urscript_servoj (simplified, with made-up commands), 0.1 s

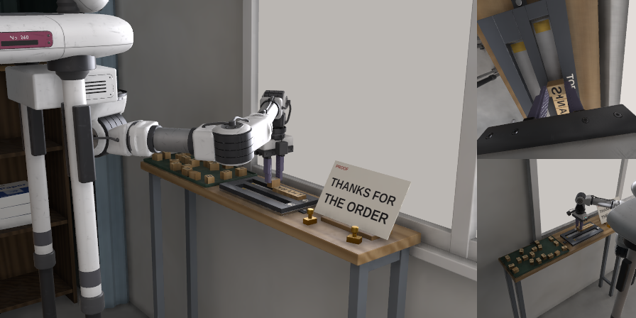R joints 65 90 -83 105 92 -97 -50, 721 -107 56, 0 0 -100, 100 0 0, 31. Torso joints 680. Base. Camera -407 -1441 564, 58 77 -25, 80 -60 0
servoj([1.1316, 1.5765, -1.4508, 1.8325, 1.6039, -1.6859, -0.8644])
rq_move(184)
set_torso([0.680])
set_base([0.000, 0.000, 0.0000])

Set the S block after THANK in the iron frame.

servoj([1.1348, 1.5633, -1.4634, 1.8337, 1.5886, -1.6772, -0.8678])
rq_move(207)
